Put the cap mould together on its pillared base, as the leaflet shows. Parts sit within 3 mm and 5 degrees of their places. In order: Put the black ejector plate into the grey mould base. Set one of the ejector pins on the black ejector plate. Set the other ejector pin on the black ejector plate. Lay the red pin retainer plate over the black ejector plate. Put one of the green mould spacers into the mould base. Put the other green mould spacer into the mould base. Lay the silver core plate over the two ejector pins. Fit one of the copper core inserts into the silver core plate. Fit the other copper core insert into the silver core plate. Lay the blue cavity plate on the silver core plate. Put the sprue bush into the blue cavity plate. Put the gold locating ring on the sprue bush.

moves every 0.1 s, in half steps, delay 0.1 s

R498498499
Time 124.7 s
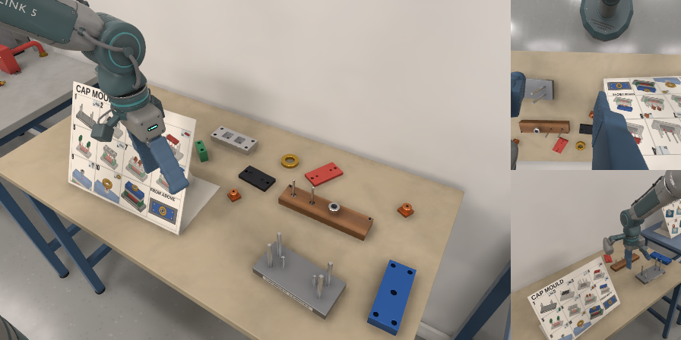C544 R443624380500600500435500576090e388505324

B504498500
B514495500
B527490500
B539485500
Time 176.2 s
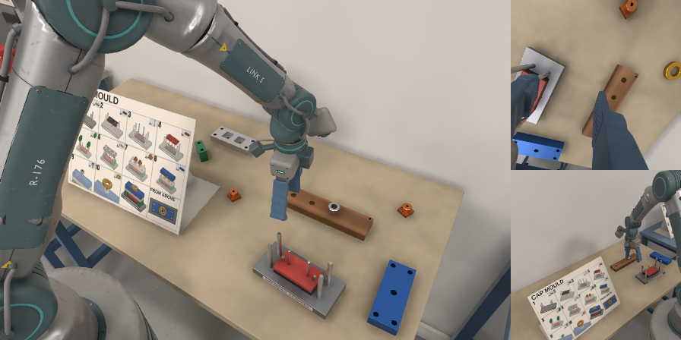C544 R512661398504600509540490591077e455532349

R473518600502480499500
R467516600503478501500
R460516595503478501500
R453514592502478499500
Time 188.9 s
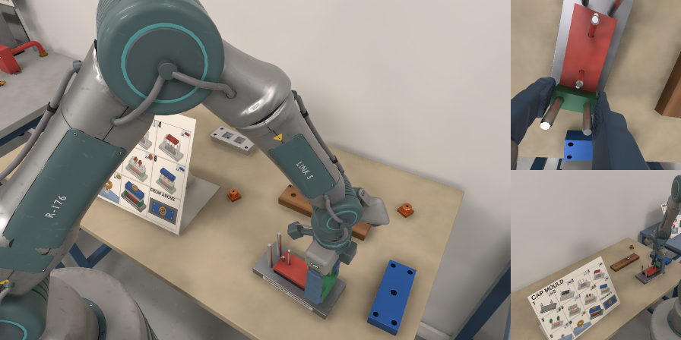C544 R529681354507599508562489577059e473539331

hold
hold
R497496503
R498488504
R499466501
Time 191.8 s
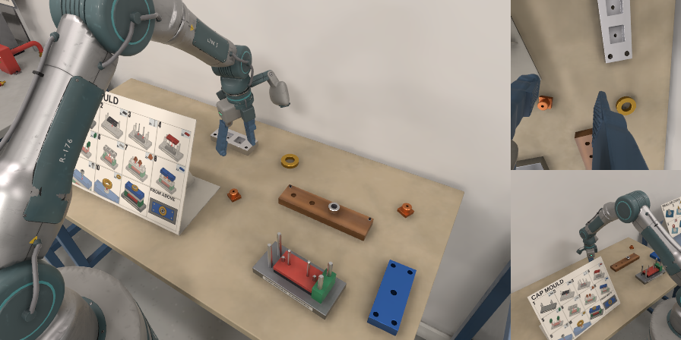C544 R484668453510599504589490545077e443549380

R421502573502510501500
R418502566502510501500
R413500561500512500500
R410498557500512500500
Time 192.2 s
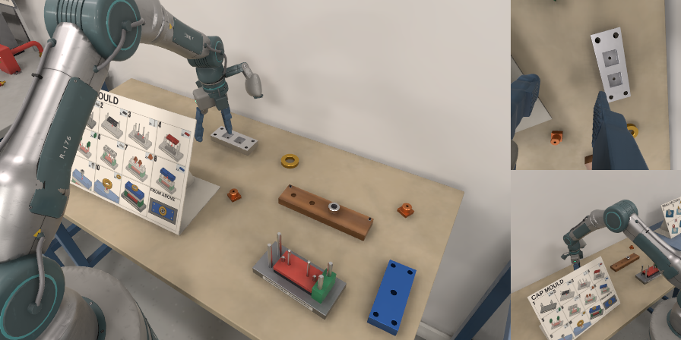C544 R467670469510599503593490537077e434555389

R407498554502510501500
R407496552502510501500
R409498552502512501500
R410504554502512500500
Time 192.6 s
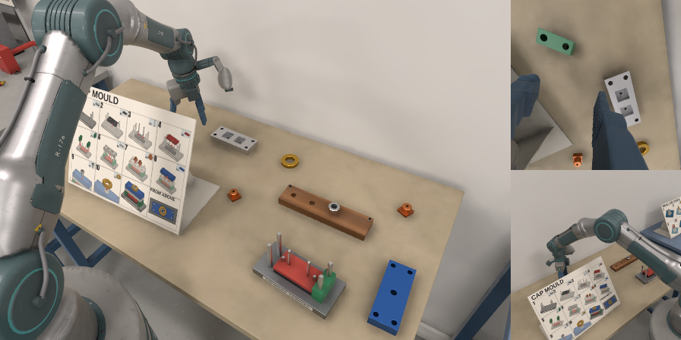C544 R446669482510599503595489528077e424561396

R420514546500510500500
R447524528500506500500
R473526513502504502500
R491514503
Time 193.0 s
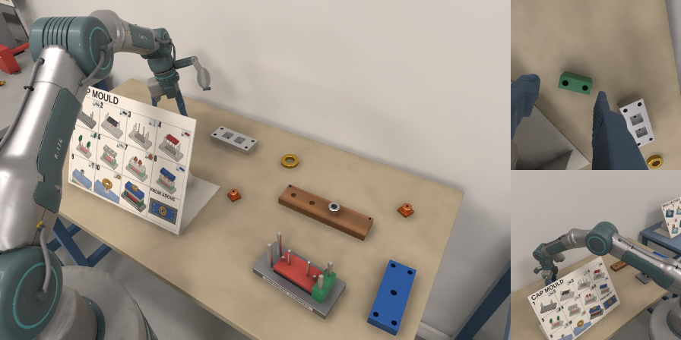C544 R432674491511599501597489522077e416571402

hold
hold
hold
hold
R501496494
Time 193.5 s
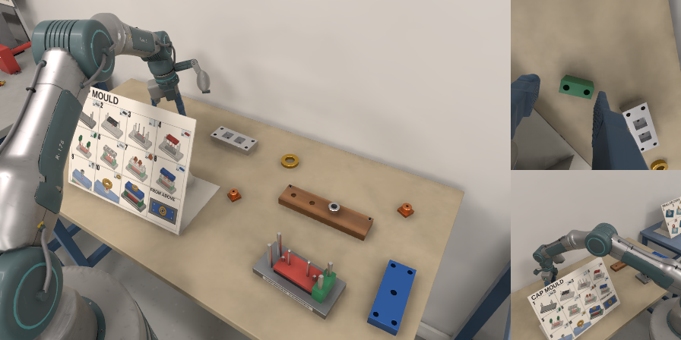C544 R431675491510599502597490521077e415572403

hold
hold
hold
R502508500
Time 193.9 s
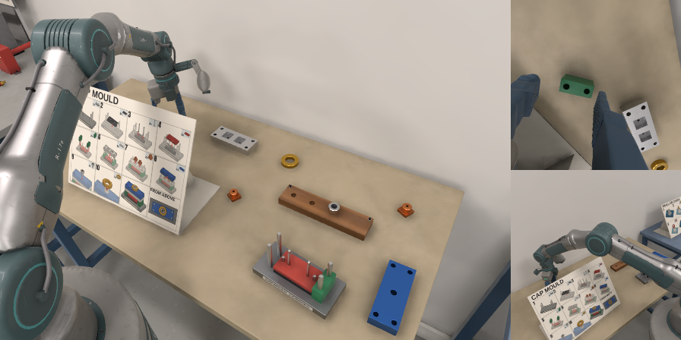C544 R431675491510599502597490521077e415572402

R502522502
R500534500
R500538498
R501530496
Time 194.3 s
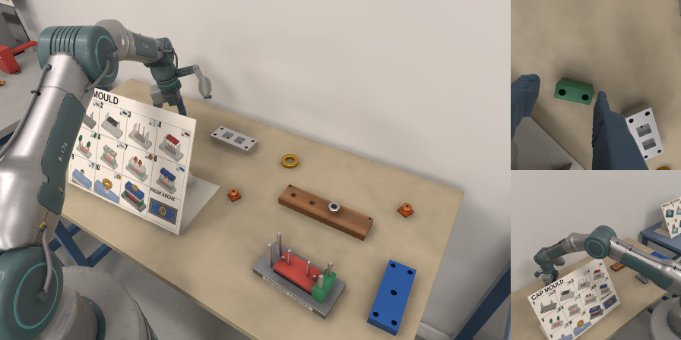C544 R432681492510599502597490521077e416576404

R499522496
R496510497
R494504497
hold
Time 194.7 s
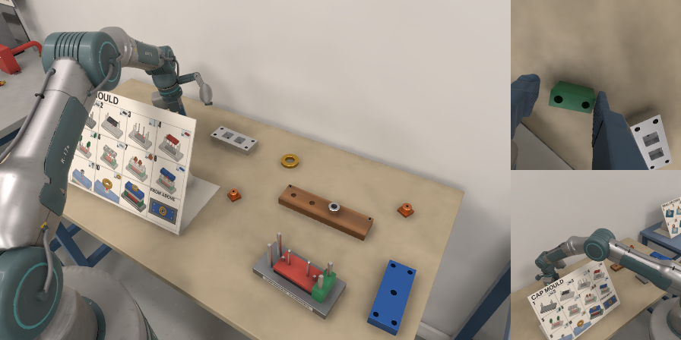C544 R431686492510599502597490521077e416579405

hold
R501496496500500500460
R501496496500500500460
R501496496500500500460
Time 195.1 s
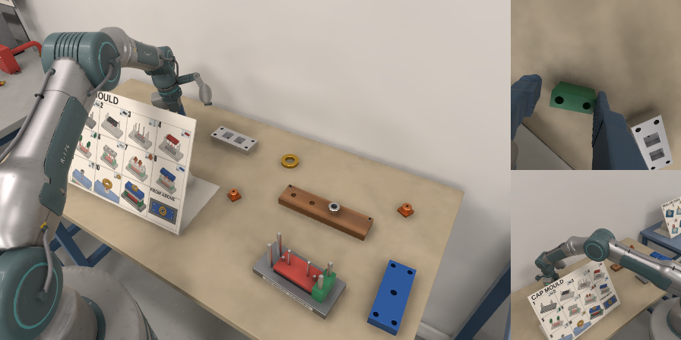C544 R431686492510599502597490521067e415579405

R501496496500500500460
R501496496500500498490
R499496496500500498490
R499498496500498500490
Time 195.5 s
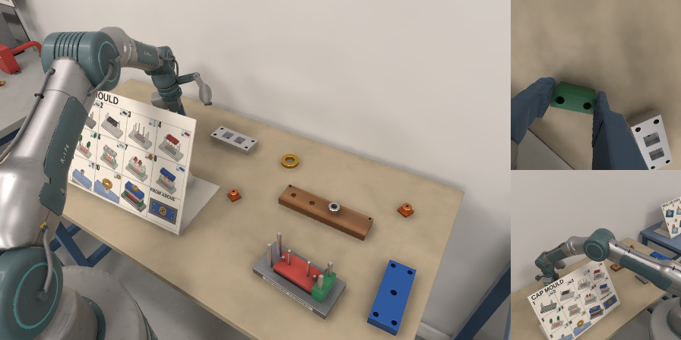C544 R431686492510599502597489521058e415579405

hold
hold
R500496498
hold
hold
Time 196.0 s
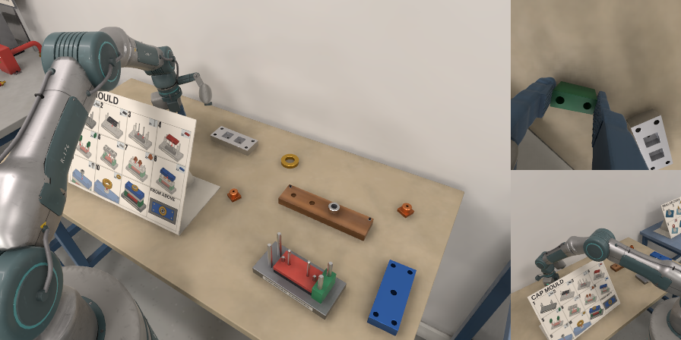C544 R431686491510600502597490522058e415579405

R501486496
R505476495
R521466483502496500500
R546464467500492500500
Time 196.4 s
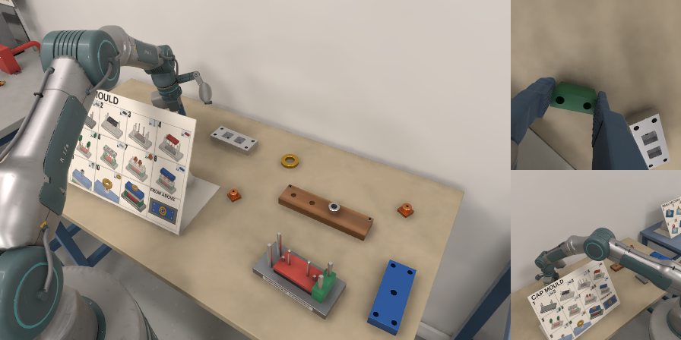C544 R431684491510599502597489522058e415577405

R570470454500490502500
R585482444500488502500
R591490441500488500500
R592492441500488500500
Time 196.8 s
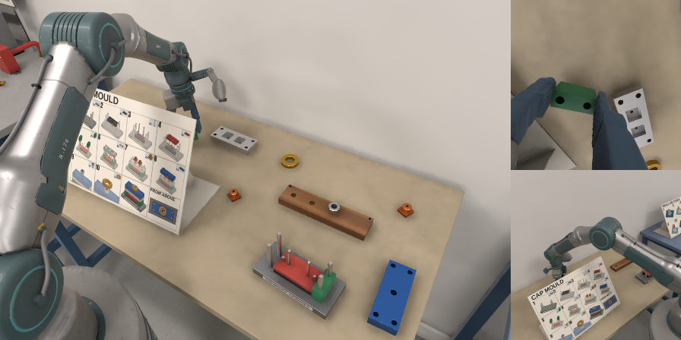C544 R445680483510599503595490530058e423567399

R591494442500488500500
R590494440500486500500
R586490434498486499500
R582486428498488499500
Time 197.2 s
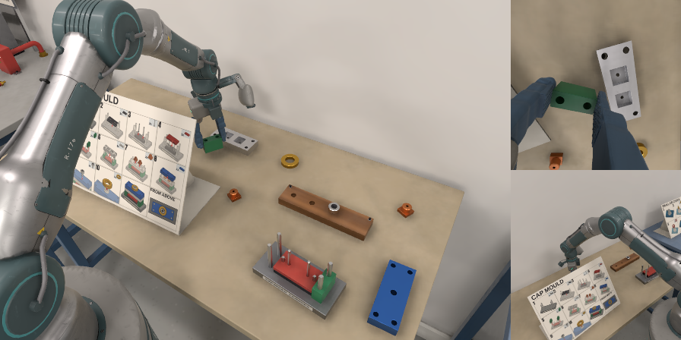C544 R466680471509599505591490539058e434561393

R576482423500488500500
R568480416500488500500
R560478411500488500500
R555474409497486501500
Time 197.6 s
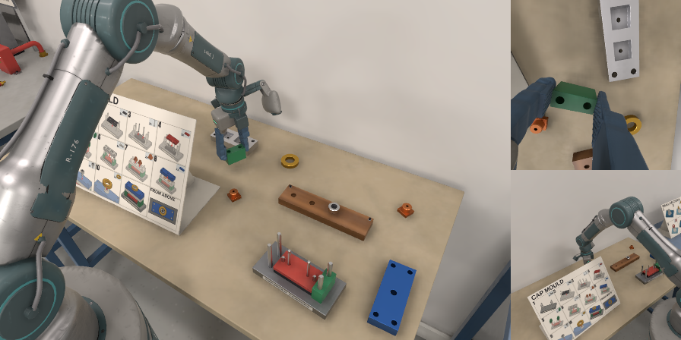C544 R483677454509599506587489548058e443553383

R548470406497486501500
R540468403500488500500
R531466400500488500500
R528466397497488501500
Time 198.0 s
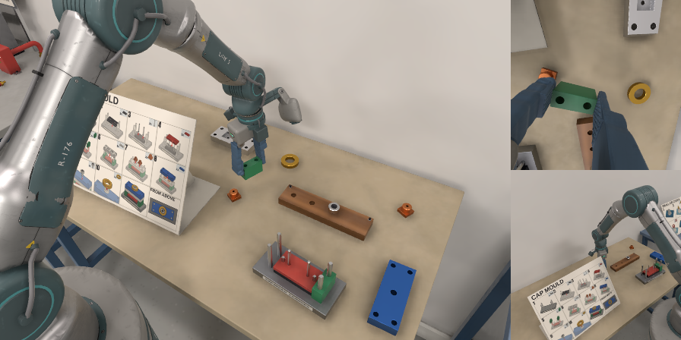C544 R494672434509599507582489557058e448543371

R523464398497488501500
R517462398499488502500
R513462396499486502500
R514462395497486500500
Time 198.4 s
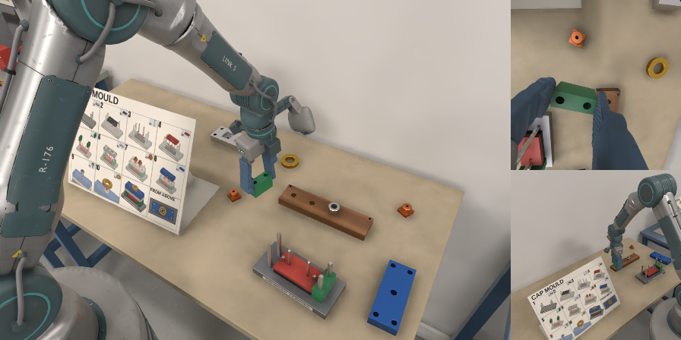C544 R499665412508599508576489564058e449533357

R513462398497488500500
R513462398497488500500
R513466399499488501500
R513474405499488501500
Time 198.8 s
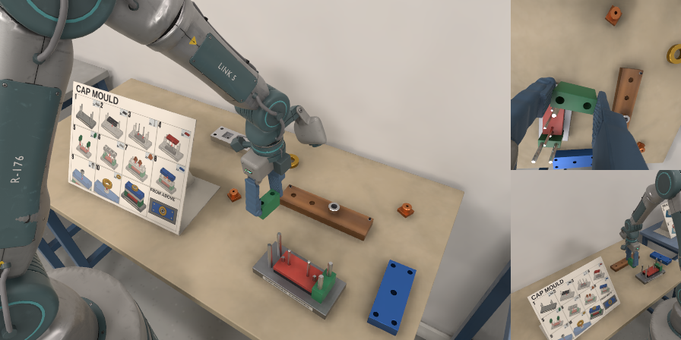C544 R502658390507599508569489572058e446525343

R509494428499490499500
R505510456499494499500
R499512482
R499502496
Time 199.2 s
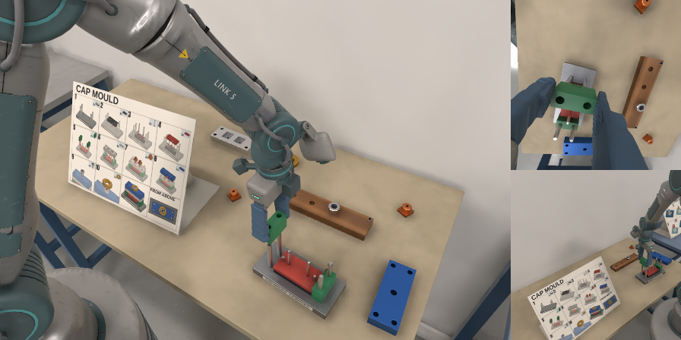C544 R505657374507599509563488577058e446522334

hold
hold
R497494500499500501500
R497496500
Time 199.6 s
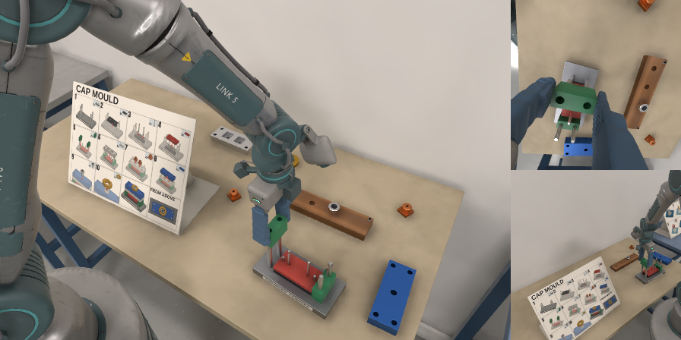C544 R505657373507599509563489577058e446522334

R497500500
R496502501500498500500
R496502501
R496502498
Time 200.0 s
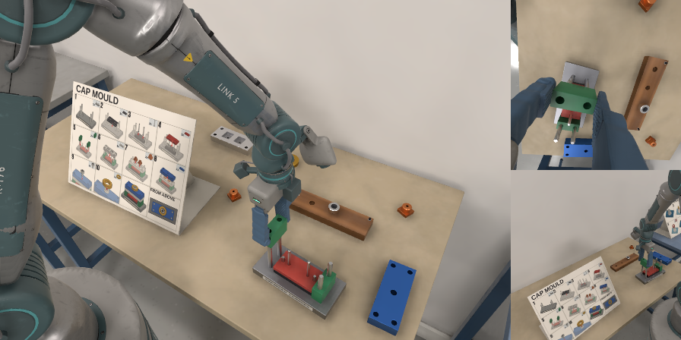C544 R504658373506599508563490577058e447522335

R496504498
R497502500
R497502500
R499502499
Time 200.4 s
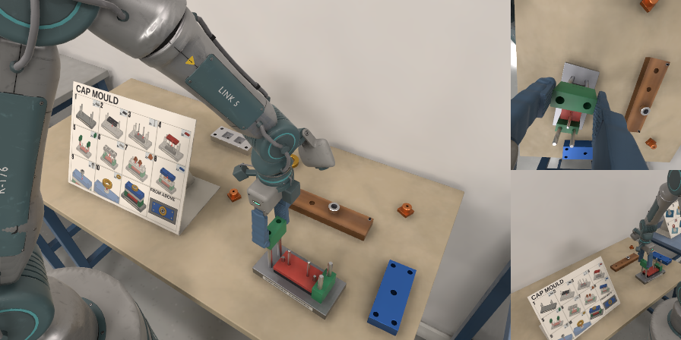C544 R504660374506599508563490577058e447523335

R497504497
R499506499
R497506500
R497502500
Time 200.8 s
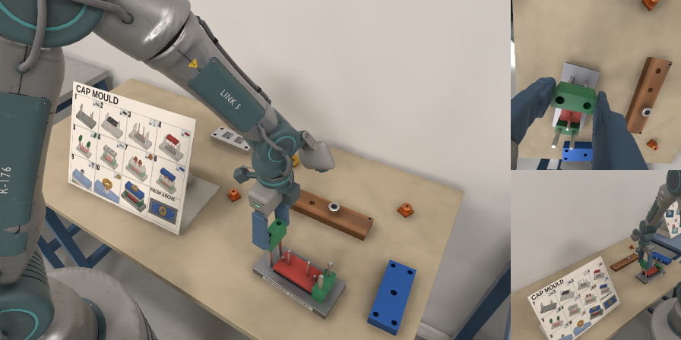C544 R504662373506599508563490577058e449524336

R497498500
hold
hold
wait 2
R497510500
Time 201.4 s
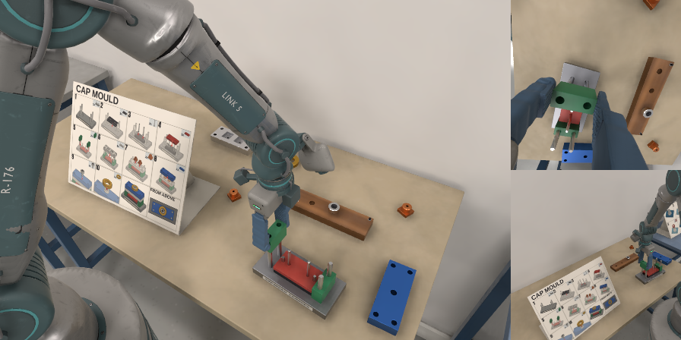C544 R504663373506599508563490577058e449524337

R497528500
R497544500
R497550500
R497550500
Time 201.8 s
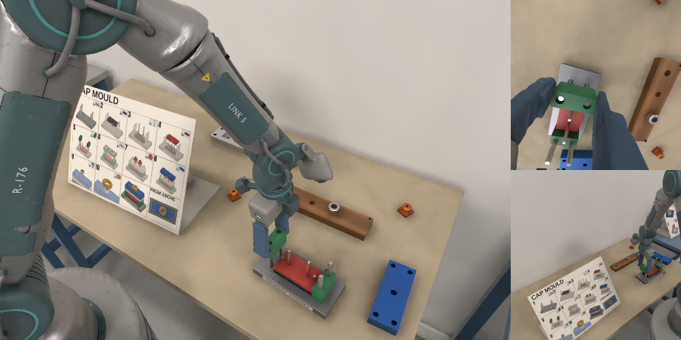C544 R504670373507599508562489577058e453527339

R497546500
R497534500
R497520500
R496508498
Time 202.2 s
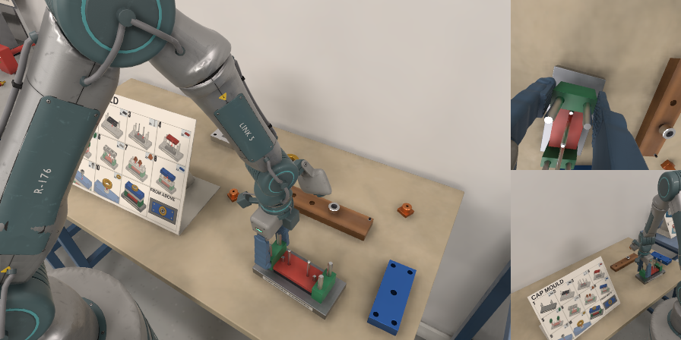C544 R504680373506599508562490577058e460533343

hold
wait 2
R497498500500500500513
hold
hold
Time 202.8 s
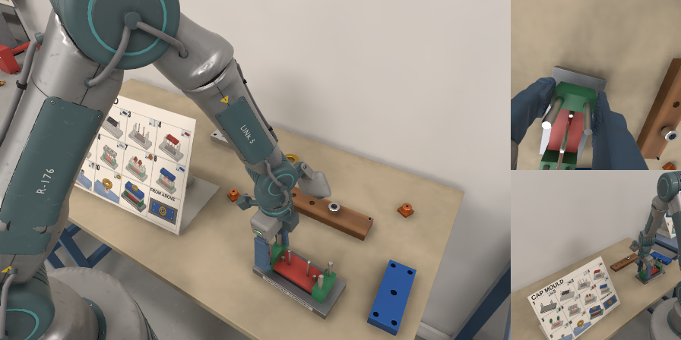C544 R504681373507599508562490577058e461534344

hold
hold
hold
R500496500
hold
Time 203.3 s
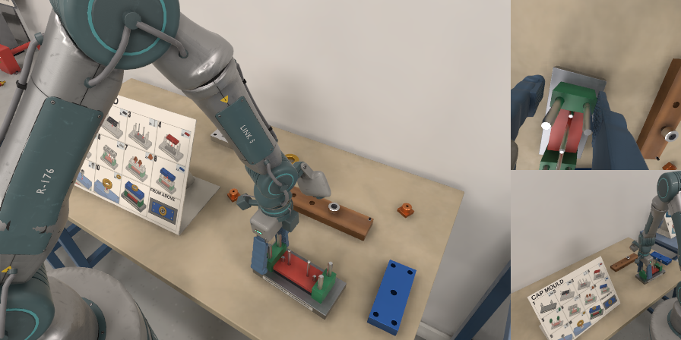C544 R504681374506599508562490577071e461534344

R501484501
R499464501
R497436500
R497412500
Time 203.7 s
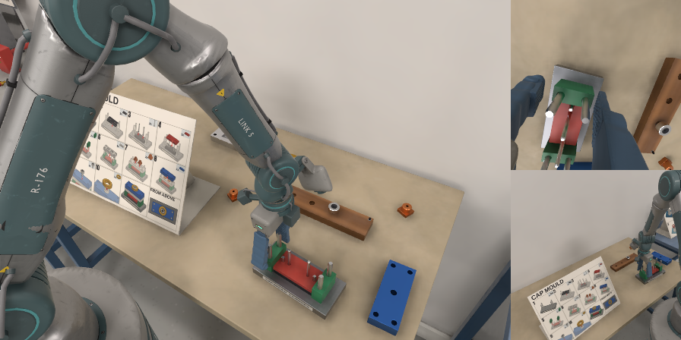C544 R504676374506599508563490577072e459532342

R498410504500494500500
R494426511500484500500
R490452522500474500504
R486476534500468500500
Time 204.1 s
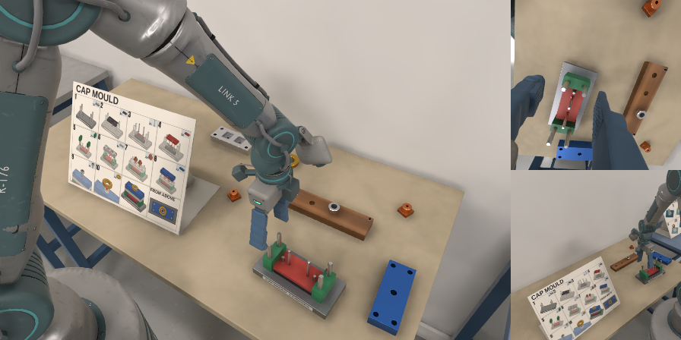C544 R504659376506599509556489582072e448523336

R483492542500464500500
R481500545500462500500
R482502543501462502500
R483504542501464502500
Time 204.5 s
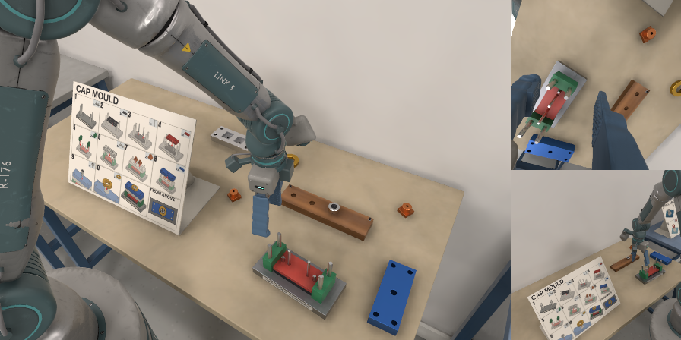C544 R500658385504599510531490594075e446523339

R482506540500464500500
R480506541502462499500
R480506541502462500500
R483504542500464500500
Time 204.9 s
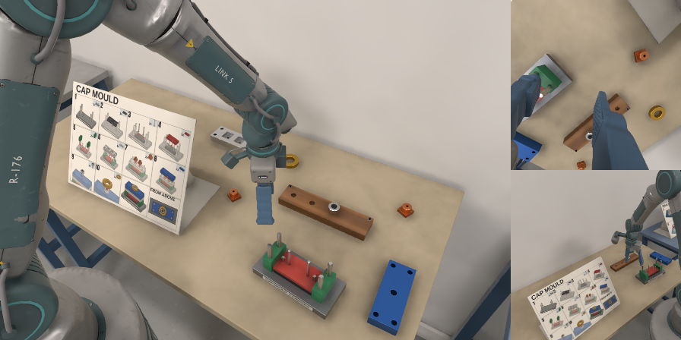C544 R496659394501599510503490599075e446525344

R484504543500464502500
R481506542502464502500
R482506541502464500500
R483504540502462500500
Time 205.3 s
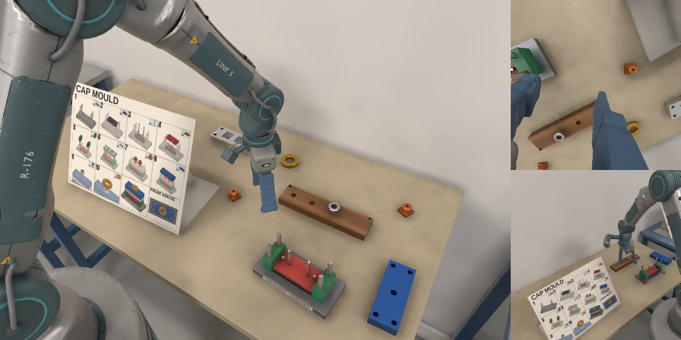C544 R493661404497599510476490596075e447528350

R483506539500462500500
R483506541500464500500
R481506542502464501500
R483504540502464501500
